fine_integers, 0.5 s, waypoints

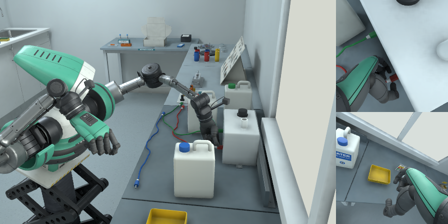R 468 -255 1119, 0 9 -100, 100 -8 -1, 29, tips 17 15 108, 16 75 108, 6 43 75, -10 40 66, -22 39 60. L 676 251 901, 45 -45 -77, 15 -82 56, 16, tips 16 -25 106, 17 -68 108, 6 -44 66, -10 -42 58, -22 -41 53. Base. Camera 974 -883 1600, -39 82 -41, 91 41 -2
46849,-25484,111851,-22560,-20859,-906,2879,1653,1517,10844,1636,7465,10778,627,4328,7467,-972,4007,6604,-2157,3856,6025,67625,25148,90131,25111,3742,5439,1573,1595,-2549,10602,1726,-6838,10756,639,-4404,6600,-1034,-4213,5833,-2159,-4056,5292,0,0,0

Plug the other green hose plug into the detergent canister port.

46015,-18889,110862,-22797,-19740,-1695,2018,1681,2291,10574,1666,7071,10777,627,4328,7367,-1012,4060,6588,-2157,3856,5925,62583,27724,94678,26295,-568,3464,1842,1702,-2383,10623,1681,-7012,10758,638,-4410,7300,-1028,-4066,6440,-2150,-3961,5807,8,2,0
